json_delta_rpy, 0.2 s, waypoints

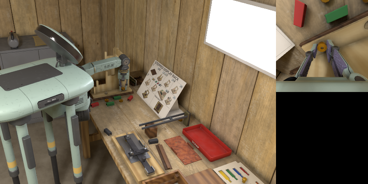R 797 265 59, 8 12 -99, -71 71 3, 28. Base. Camera -454 -1123 1051, 63 61 -48, 71 -70 4

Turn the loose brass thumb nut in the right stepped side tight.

{"arm": {"position": {"x": -0.5, "y": 0.4, "z": 0.7}, "rotation": {"roll": 1.2, "pitch": 5.8, "yaw": -40.6}, "grip": 0.20}, "base": {"forward": 0.1, "left": 0.2, "turn_left": 0.0}}
